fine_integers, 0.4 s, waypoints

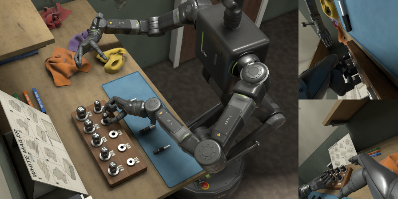R 521 -257 146, -5 97 -23, 99 9 14, 96, tips 15 -12 123, 21 106 124, 4 106 125, -13 107 122, -28 104 102. L 558 6 73, 94 6 -33, -5 100 2, 9, tips 18 -29 107, 18 -62 108, 7 -45 63, -10 -43 56, -22 -42 51. Base. Camera 752 881 1227, -27 -59 -76, -92 38 3
52120,-25674,14628,-12422,-15185,-11519,9600,1495,-1205,12306,2110,10566,12424,396,10633,12532,-1254,10669,12162,-2815,10436,10223,55775,609,7275,-371,19026,542,908,1804,-2942,10726,1792,-6228,10787,675,-4473,6317,-1032,-4274,5613,-2187,-4196,5133,0,0,0

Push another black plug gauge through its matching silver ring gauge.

52107,-25663,14636,-12423,-15187,-11517,9600,1492,-1201,12307,2112,10562,12425,393,10631,12533,-1256,10666,12164,-2816,10434,10224,55765,583,7247,-646,19032,763,1053,1817,-2786,10736,1796,-6380,10794,677,-4476,6308,-1053,-4280,5619,-2145,-4189,5157,-3,-6,3
